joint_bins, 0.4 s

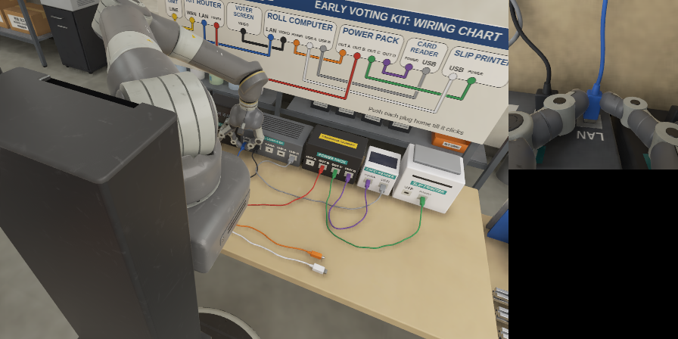R joints -52 85 -59 96 -65 -69 55, 625 112 53, 9 8 -99, -14 99 7, 10, tips 0 -16 175, 30 98 175, 0 16 177, -30 98 175. Torso joints 929. Base. Camera -259 -246 775, 71 25 -66, 38 -92 6

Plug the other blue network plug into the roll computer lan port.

131 129 128 122 127 128 128 1 128 128 128 128 126 128 128 128 128 128 127 128 128 128 128 128
